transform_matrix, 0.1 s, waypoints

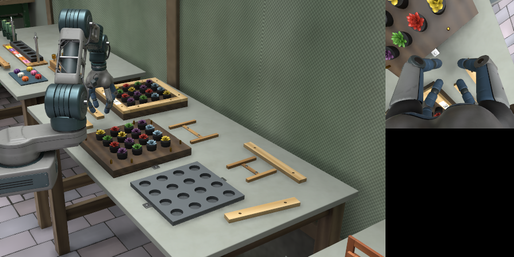R 394 384 98, -1 -1 -100, -37 93 0, 55, tips 0 -37 158, 38 0 158, 0 37 157, -37 0 158. Base. Camera 88 -1547 894, 31 85 -42, 94 -34 1
matrix: -0.927 -0.374 -0.006 0.394 -0.374 0.927 -0.006 0.384 0.008 -0.004 -1.000 0.098; gripper: 0.055; thumb: 0.000 -0.037 0.158; index: 0.038 0.000 0.158; middle: 0.000 0.037 0.157; ring: -0.037 0.000 0.158
base: 0.000 0.000 0.000

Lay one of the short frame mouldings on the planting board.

matrix: -0.857 -0.515 -0.003 0.392 -0.515 0.857 0.001 0.441 0.002 0.002 -1.000 0.097; gripper: 0.056; index: 0.037 0.000 0.158; middle: 0.000 0.037 0.158; ring: -0.038 0.000 0.158
